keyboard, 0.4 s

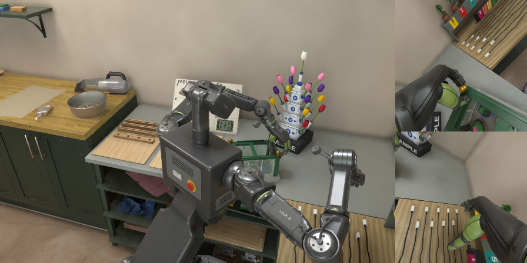R 515 811 899, 0 100 0, 74 0 67, 96, tips 15 -12 123, 21 106 124, 4 106 125, -13 107 122, -28 104 102. L 366 896 1252, 0 100 1, -84 0 54, 29, tips 16 -25 124, 24 -69 125, 6 -69 125, -10 -40 66, -21 -39 59. Base. Camera 1065, -1 53 85, 100 1 0

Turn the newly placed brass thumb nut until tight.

L> f1 s2 q30
